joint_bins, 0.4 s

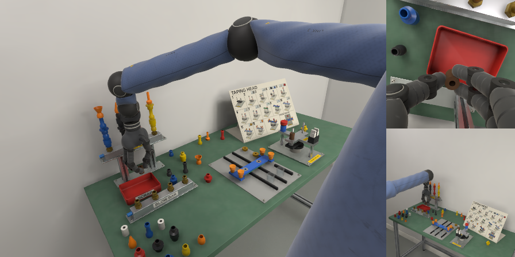R joints 96 -6 -112 63 -72 16 48, 855 208 956, 0 0 -100, -39 92 0, 9, tips 0 -18 177, 15 11 178, -15 16 179. Torso joints 780. Base. Camera 40 272 1495, 84 -32 -44, -39 -92 -7

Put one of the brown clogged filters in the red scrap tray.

127 126 126 127 131 128 130 0 128 128 128 128 128 128 128 128 128 123 128 128 128
